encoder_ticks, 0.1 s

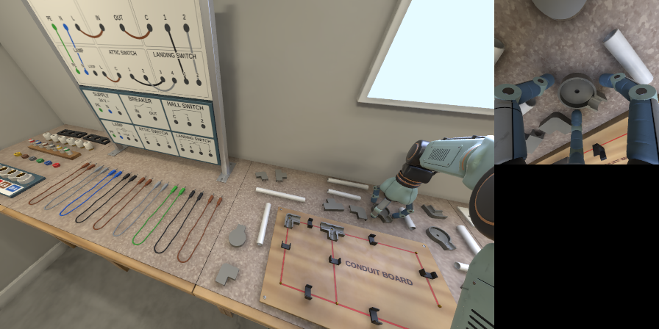R joints 23 27 82 5 61 146, 502 -210 17, 0 -1 -100, -99 -17 0, 72, tips 0 -44 146, 38 22 147, -38 22 146. Torso joints 134. Base. Camera 70 224 543, 75 12 -65, 16 -99 0
2306,2350,2979,2102,2741,3708,72,0,-44,146,38,22,147,-38,22,146,134,0,0,2048

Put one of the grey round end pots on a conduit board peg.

2306,2353,2981,2102,2735,3708,72,0,-44,146,39,22,147,-38,22,146,134,0,0,2048
